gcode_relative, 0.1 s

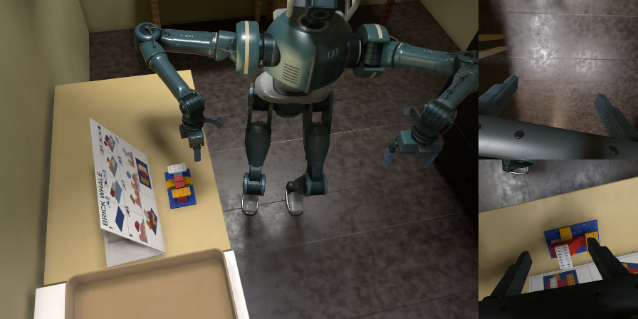R 306 -384 190, 1 0 -100, 98 22 1, 80. L 477 246 351, 0 0 -100, 0 100 0, 110. Base. Camera 1158 -295 1292, -59 5 -81, 2 100 4

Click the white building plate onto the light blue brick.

M2
